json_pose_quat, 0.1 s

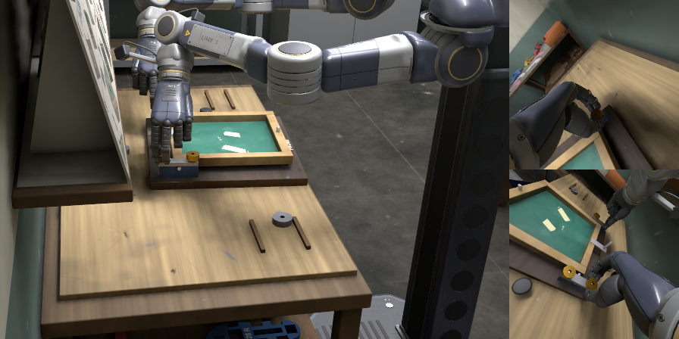R 570 -164 79, 0 1 -100, 14 99 1, 21, tips 15 27 124, 24 63 125, 6 63 125, -10 41 66, -22 40 59. L 588 97 80, 1 0 -100, -21 -98 0, 21, tips 15 -27 124, 24 -63 126, 6 -64 125, -10 -41 66, -21 -39 60. Base. Camera 734 1411 727, -22 -86 -46, -98 22 5
{"right": {"position": [0.570, -0.164, 0.079], "rotation": [0.001, 0.069, 0.998, 0.003], "gripper": 0.021, "thumb": [0.015, 0.027, 0.124], "index": [0.024, 0.063, 0.125], "middle": [0.006, 0.063, 0.125], "ring": [-0.010, 0.041, 0.066], "little": [-0.022, 0.040, 0.059]}, "left": {"position": [0.588, 0.097, 0.080], "rotation": [0.000, -0.995, 0.103, -0.003], "gripper": 0.021, "thumb": [0.015, -0.027, 0.124], "index": [0.024, -0.063, 0.126], "middle": [0.006, -0.064, 0.125], "ring": [-0.010, -0.041, 0.066], "little": [-0.021, -0.039, 0.060]}, "base": [0.000, 0.000, 0.000]}

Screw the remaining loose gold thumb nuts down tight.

{"right": {"rotation": [0.000, 0.112, 0.994, 0.003], "gripper": 0.017, "thumb": [0.015, 0.029, 0.124], "index": [0.023, 0.060, 0.125], "middle": [0.006, 0.059, 0.125]}, "left": {"rotation": [0.001, -0.989, 0.147, -0.002], "gripper": 0.005, "thumb": [0.015, -0.029, 0.124], "index": [0.024, -0.058, 0.126], "middle": [0.006, -0.060, 0.125]}}
